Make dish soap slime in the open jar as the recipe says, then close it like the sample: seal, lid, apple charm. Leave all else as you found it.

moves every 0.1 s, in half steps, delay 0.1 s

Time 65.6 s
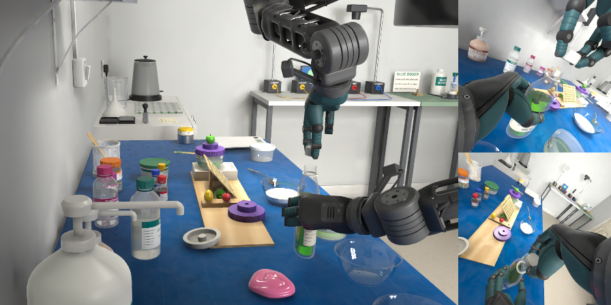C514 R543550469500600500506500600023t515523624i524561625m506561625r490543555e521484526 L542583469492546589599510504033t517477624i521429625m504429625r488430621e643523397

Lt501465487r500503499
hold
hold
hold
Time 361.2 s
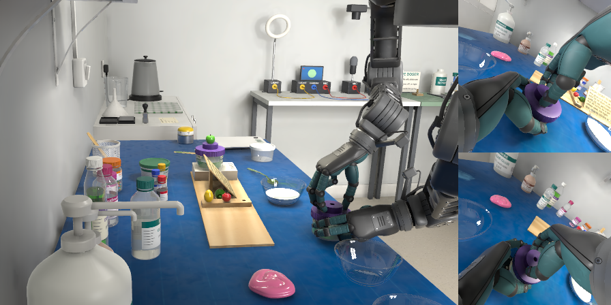C514 R559586488499600499401499489036t514522624i525572625m507575625r490543555e613527578 L560599490443546568577501564070t515496624i524411625m507411625r490457556e585528405

R502504500500528498500
R504504501501520496500
R504502499501516496500
R504502499502514499500
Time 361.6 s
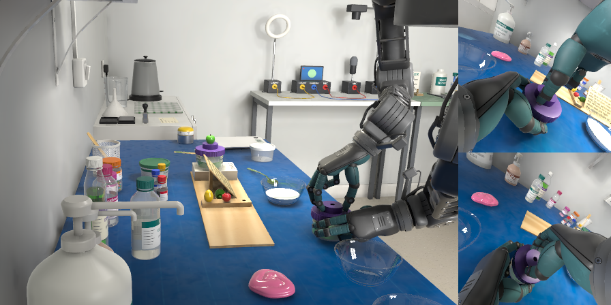C514 R559586489500600499400500506037t517522624i524573625m506575625r490543555e616528573 L560599490443546568577501564070t515496624i524411625m507411625r490457556e585528405

R504504499500512498500
R504504499500514498500
R504502499500524498500
R505502497500530498500t507533488
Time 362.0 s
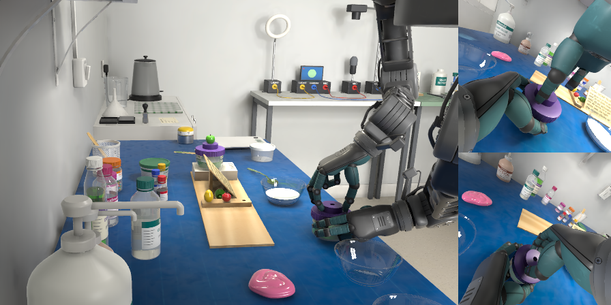C514 R559586489499600499401500514037t517522624i524573625m506575625r490543555e618528571 L560599490443546568577501564070t515496624i524411625m507411625r490457556e585528405

R502504499500526498500e510504467
R502504499500520498500
R504504499500516498500
R504502499501514496500
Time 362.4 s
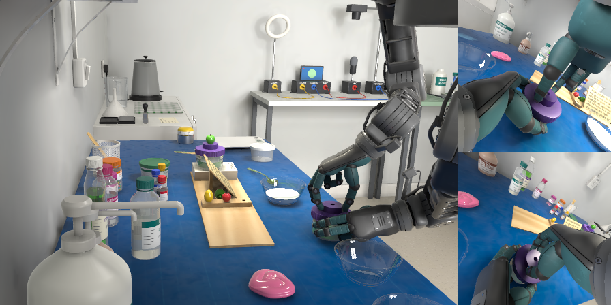C514 R558586488499600499405499530036t514522624i525572625m507575625r490543555e620528565 L560599490443546568577501564070t515496624i524411625m507411625r490457556e585528405

R504502501501514496500
R504504501500514498500
R504504501500514498500
R504504499501514496500t512533489m499481494
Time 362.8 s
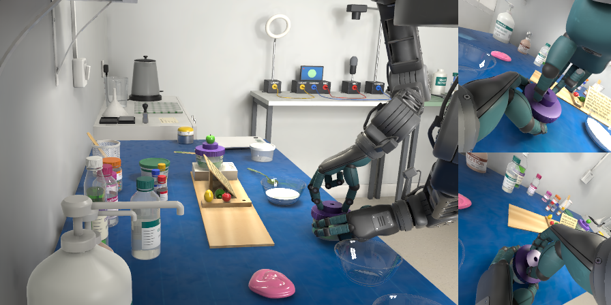C514 R558586488499600499408499539036t513523624i525572625m507576625r490543555e622528562 L561599490443546568577501564070t514496624i524411625m507411625r490457556e585528405

R504504499501516496500
R504504499500516498500
R504504499500514498500
R504504499500514498500
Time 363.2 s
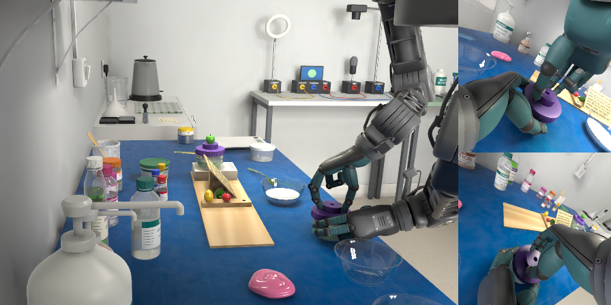C514 R558586489499600499412499548036t514522624i525572625m507575625r490543555e623528558 L561599490443546568577501564070t515496624i524411625m507411625r490457556e585528405

R502504499500524498500
R502504499500532498500t512533488m498482494
R503502497500528498500
R504502499500518498500
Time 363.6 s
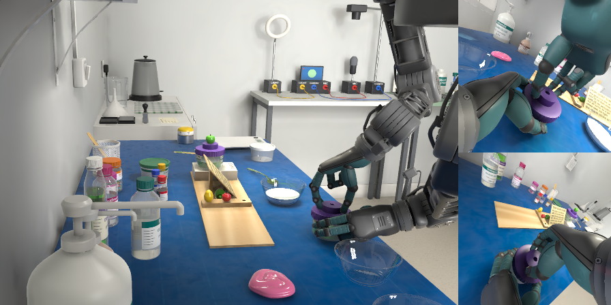C514 R558586489499600500421500561036t515522624i525572625m507575625r490543555e625528552 L561599490443546568577501564070t515496624i524411625m507411625r490457556e585528405

R504504499500514498500
R504504499500514498500
R504504499501516496500
R500500500500500500500 L500500500500500500500
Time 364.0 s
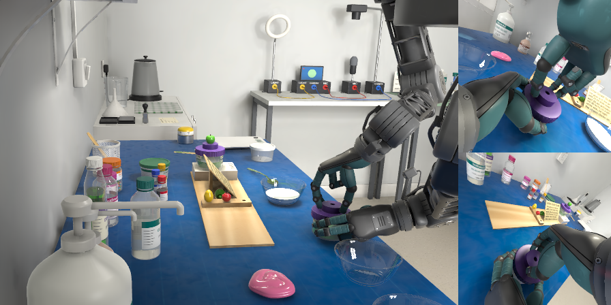C514 R558586489499600500426499567036t514522624i525572625m507575625r490543555e625528550 L561599490443546568577501564070t514496624i524411625m507411625r490457556e585528405

hold
hold
hold
hold
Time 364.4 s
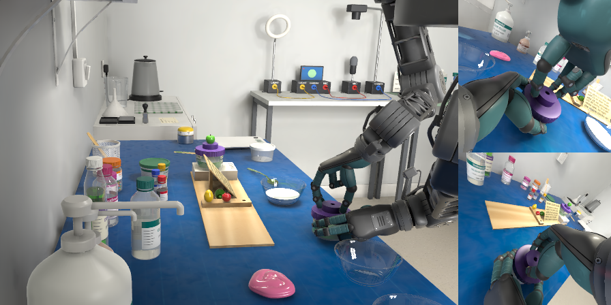C514 R558586489499600500425499566036t515522624i525572625m506575625r490543555e625528550 L561599490444546569578500562070t514496624i524411625m507411625r490457556e585527404

hold
hold
R500500500500502500500
hold
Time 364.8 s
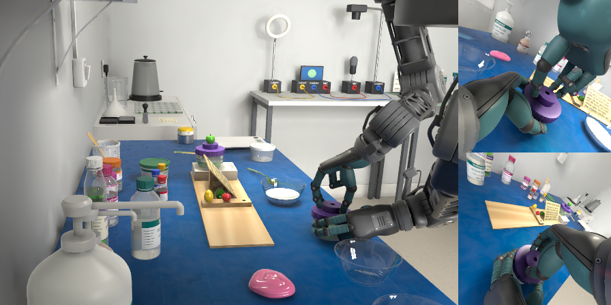C514 R558586489499600500425499566036t515522624i525572625m506575625r490543555e625528550 L561599490444546569578500563070t514496624i524411625m507410625r490457556e585527404

hold
hold
hold
hold
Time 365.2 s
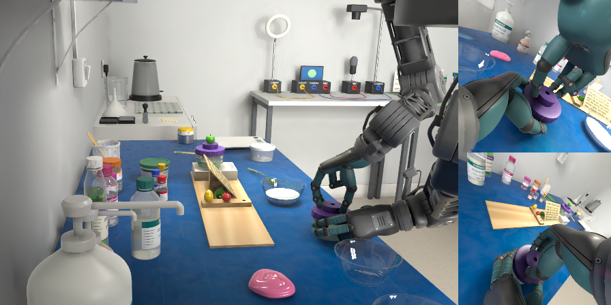C514 R558586489499600500425499566036t515522624i525572625m506575625r490543555e625528550 L561599490444546569578500563070t514496624i524411625m507410625r490457556e585527404

hold
Rt513533488i496483495
hold
hold
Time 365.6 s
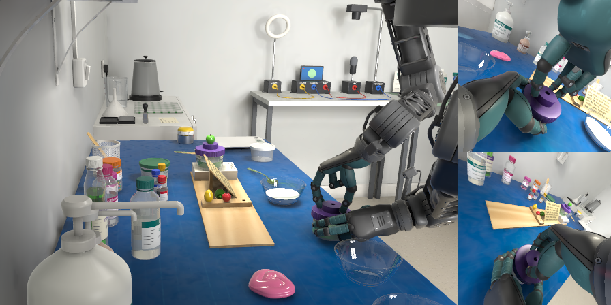C514 R558586489499600500425499566036t515522624i524572625m506575625r490543555e625528551 L561599490444546569578500563070t514496624i524411625m507410625r490457556e585527404

hold
hold
hold
hold
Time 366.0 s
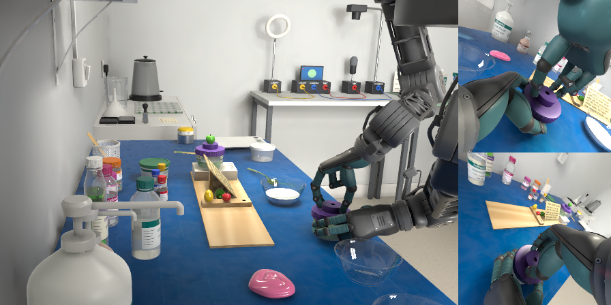C514 R558586489499600500425499566036t515522624i523572625m506575625r490543555e625528551 L561599490444546569578500562070t514496624i524411625m507410625r490457556e585527404

hold
hold
hold
hold
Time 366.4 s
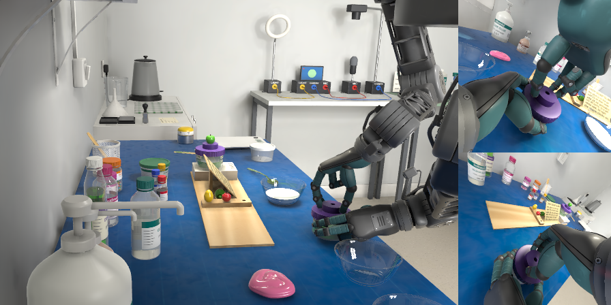C514 R558586489499600500425499566036t515522624i523572625m506575625r490543555e625528551 L561599490444546569578500562070t514496624i524411625m507410625r490457556e585527404

hold
hold
hold
hold
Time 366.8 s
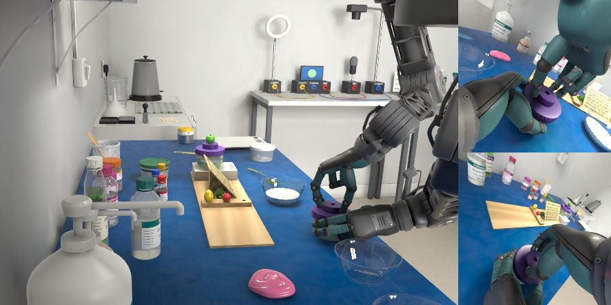C514 R558586489499600500425499566036t515522624i523572625m506575625r490543555e625528551 L561599490444546569578500562070t514496624i524411625m507410625r490457556e585527404

hold
hold
hold
hold
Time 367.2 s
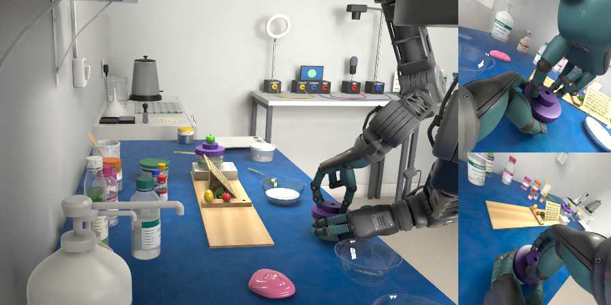C514 R558586489499600500425499566036t515522624i523572625m506575625r490543555e625528551 L561599490444546569578500562070t514496624i524411625m507410625r490457556e585527404

hold
hold
hold
hold
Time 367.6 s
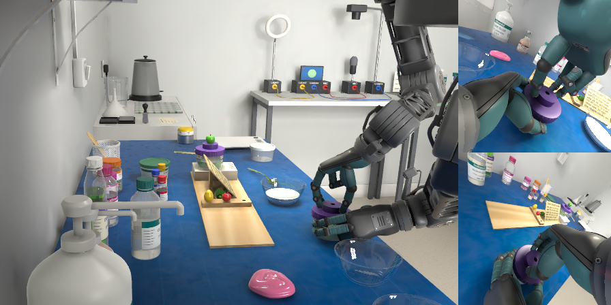C514 R558586489499600500425499566036t515522624i523572625m506575625r490543555e625528551 L561599490444546569578500562070t514496624i524411625m507410625r490457556e585527404

R500500500500512500500
R500500500500518500500
R500500498500522500500
R502500500500524500500
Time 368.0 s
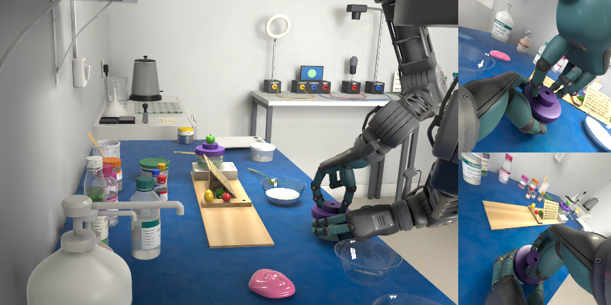C514 R558586489499600500428499570036t515522624i523572625m506575625r490543555e625528549 L561599490445546569578500562070t514496624i524411625m507410625r490457556e585527404

R502500500500524500500e497500477
R500502500500522498500
R500502500500518498500e489504485
R502502500500514500500
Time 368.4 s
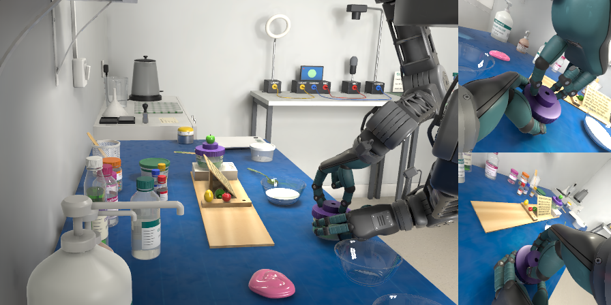C514 R558586488499600500439499579036t512522624i523571624m507576625r490543555e625528544 L561599490445546570579500562070t513496624i525411625m508410625r490457556e584527404

R501502502500512500500
R502500500500512500500e496502491
R502502500500512500500t517533488i498485496m499481494
R502502500500512500500
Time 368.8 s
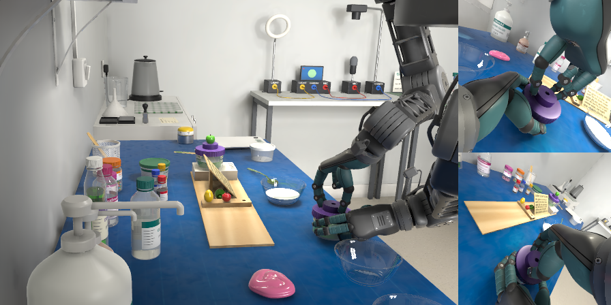C514 R558586488498600500444499583036t511522624i523571624m507576625r490543555e623529544 L561599490445546570579500562070t513496624i525411625m508410625r490457556e584527404

R502502500500512498500e496500491
R502502500500512498500t519534488
R502502500500510500500
R502500500500500500500 L502500500500500500500
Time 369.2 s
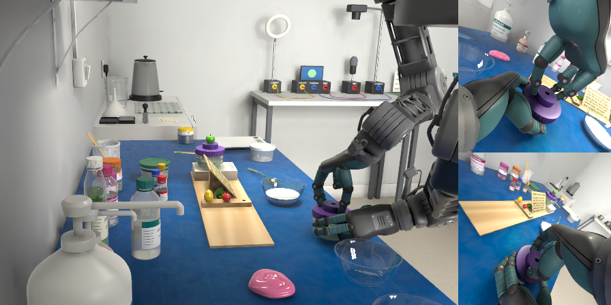C514 R558586489499600500447499585035t511523624i525570624m508576625r490543555e623529543 L561599490445546570579500562070t513496624i525411625m508410625r490457556e584527404

hold
hold
hold
hold
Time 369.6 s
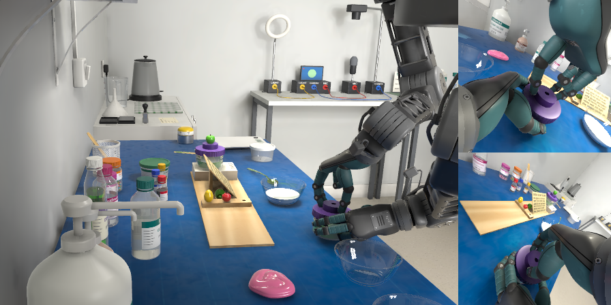C514 R558586489499600500445499584036t513522624i525571624m507576625r490543555e623529543 L561598490447546571580500560070t513496624i525411625m508410625r490457556e584527403

hold
hold
Rt518534487m497480493
hold
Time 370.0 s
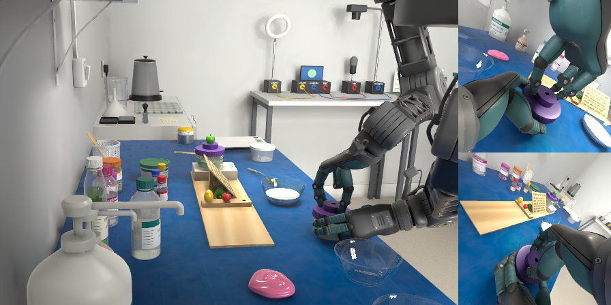C514 R558586489499600500445499584036t513522624i525570624m507576625r490543555e623529543 L561598490447546571580500560070t513496624i525411625m508410625r490457556e584527403

hold
hold
hold
hold
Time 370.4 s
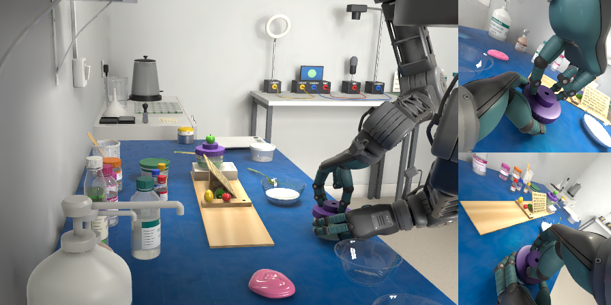C514 R558586489499600500445499584035t513522624i524570624m506575625r490543555e623529543 L561598490447546571580500560070t512496624i525411625m508410625r490457556e584527403

hold
hold
hold
hold
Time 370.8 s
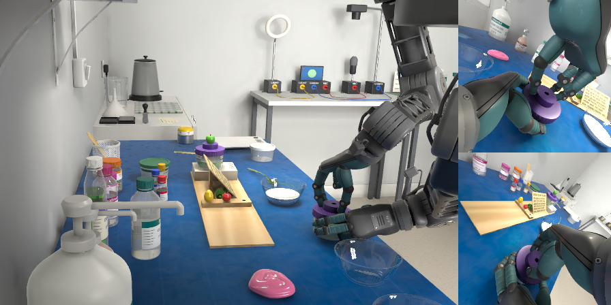C514 R558586489499600500445499584035t513522624i524570624m506575625r490543555e623529543 L561598490447546571580500560070t512496624i525411625m508410625r490457556e584527403

hold
hold
hold
hold
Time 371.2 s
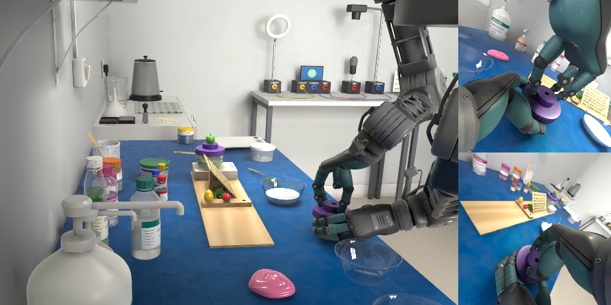C514 R558586489499600500445499584035t513522624i524570624m506575625r490543555e623529544 L561598490447546571580500560070t512496624i525411625m508410625r490457556e584527403

hold
hold
hold
hold
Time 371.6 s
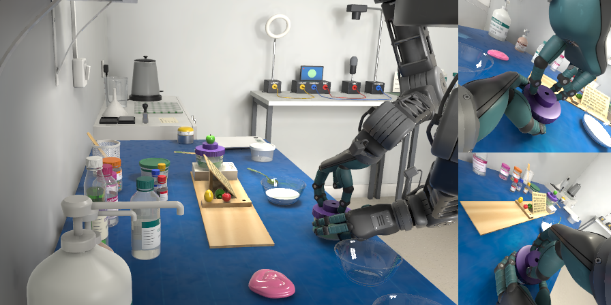C514 R558586489499600500445499584035t513522624i524570624m506575625r490543555e623529543 L561598490447546571580500560070t512496624i525411625m508410625r490457556e584527403

hold
hold
hold
hold
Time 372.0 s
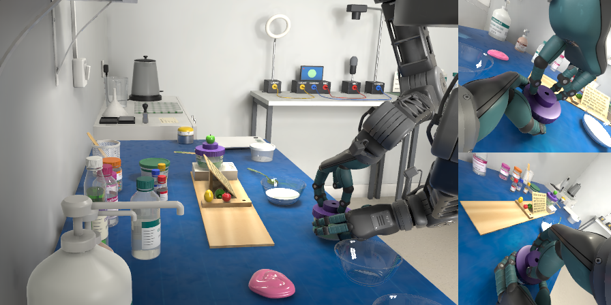C514 R558586489499600500445499584035t513522624i524570624m506575625r490543555e623529543 L561598490447546571580500560070t512496624i525411625m508410625r490457556e584527403

hold
hold
hold
Rt510518496i498492498m499490497 Lt505462494i498518499m498517498
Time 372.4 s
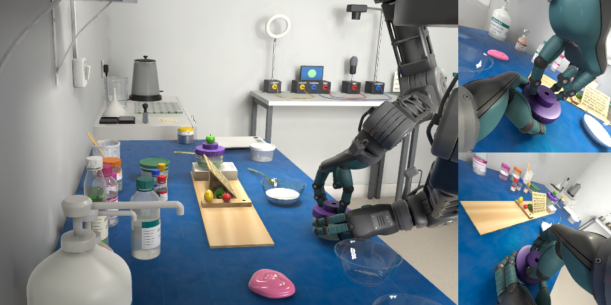C514 R558586489499600500445499584035t513522624i524570624m506575625r490543555e623529543 L561598490447546571580500560070t512496624i525411625m508410625r490457556e584527403

Rt499500500i500499500m500499500 Lt503480501i498507501m498506500r500502504
Rt500498500i500502500m500502500 Lt503503502i499494501m499494501r500503507
Rt501496500i500505500m500504500 Lt503510500i499490500m499490500r500501506
Rt503488500i500512501m500510500r500499503 Lt502511499i500489499m500489500r500501506
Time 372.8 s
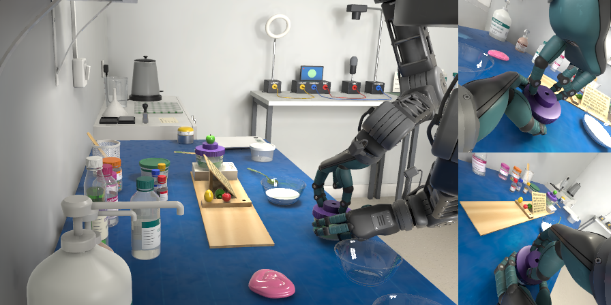C514 R558586489499600500446499584040t511520624i524572625m506578625r490543555e623529543 L561599490446546570579500561076t514498625i524406626m507407626r490459561e584527404

R500500500t503488500i499514501m500512500r500499505 Lt501510498
Rt502493500i500508500m500506500r500499505 L498500500t500504500i500498500m500498500r500501503
Ri500501500m500498500r500499505 Lt500500501
Rt500501500r500499505 Lm500501500
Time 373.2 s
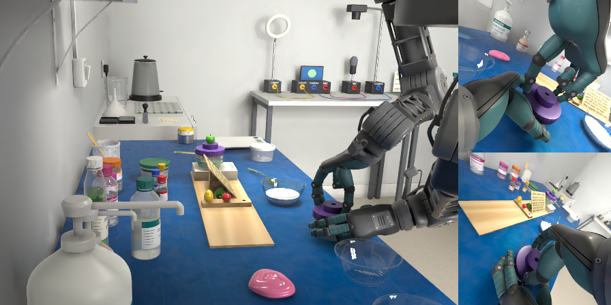C514 R558586489499600500447499585062t515509624i524585625m506588625r490542560e623529543 L561599490445546570579500562096t515509624i524398625m506399625r490460566e584527404

Rt500501500r500499504 Li500501500
Rr500499503 Lt500498500
Lt500499500
hold
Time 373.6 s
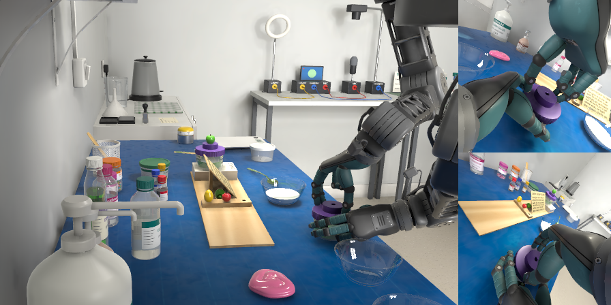C514 R558586489499600500447499585058t515510624i524583626m506584625r490540565e623529543 L561599490445546570579500562092t515506625i524400625m506399625r490460566e584527404

hold
R500496500
R500490500e490504506 L502498499
R500482500e482508514 L505496495
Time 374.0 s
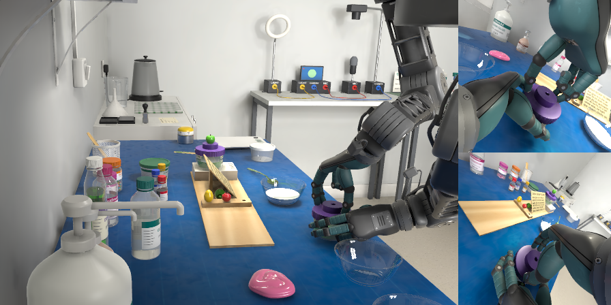C514 R558586489499600500447499585058t515510624i524583626m506584625r490540566e622529543 L561599490445546570579500562092t515506624i524400625m506399625r490460566e584527404

R498474501e480508514 L506494491
R487466503495496503500e490504518 L509490486
R470458507488490509500e490504533 L512488482
R447462516478482515500 L520474474
